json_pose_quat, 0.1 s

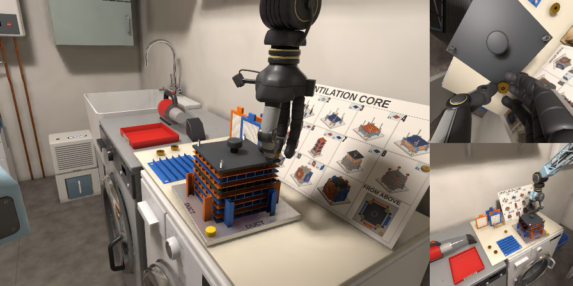R 607 -252 178, 0 0 -100, 98 19 0, 20, tips 0 -19 175, 30 13 176, 0 24 179, -30 12 176. Base. Camera 92 -519 402, 71 60 -36, 65 -76 3
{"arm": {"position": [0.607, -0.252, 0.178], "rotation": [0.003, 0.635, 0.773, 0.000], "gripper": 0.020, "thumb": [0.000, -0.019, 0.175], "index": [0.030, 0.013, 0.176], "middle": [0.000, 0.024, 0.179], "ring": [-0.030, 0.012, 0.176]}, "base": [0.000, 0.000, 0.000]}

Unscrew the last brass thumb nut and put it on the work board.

{"arm": {"position": [0.607, -0.253, 0.177], "rotation": [0.003, 0.466, 0.885, 0.001], "gripper": 0.005, "thumb": [0.000, -0.011, 0.172], "index": [0.030, 0.014, 0.176], "middle": [0.000, 0.012, 0.175]}}
